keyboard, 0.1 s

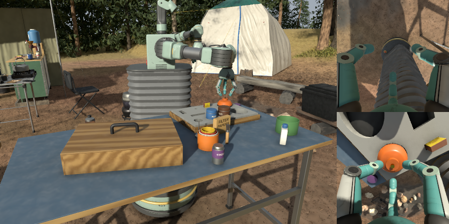R 337 349 1386, -1 100 -2, -79 1 61, 46, tips 0 -31 146, 27 16 147, -26 16 147. L 236 222 1982, 0 100 0, 96 0 -28, 85, tips 0 51 147, 44 -26 146, -44 -25 147. Base. Camera 462, -1 32 95, 100 2 0

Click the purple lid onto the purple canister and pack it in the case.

R> d4 r5 w3 q4 z13
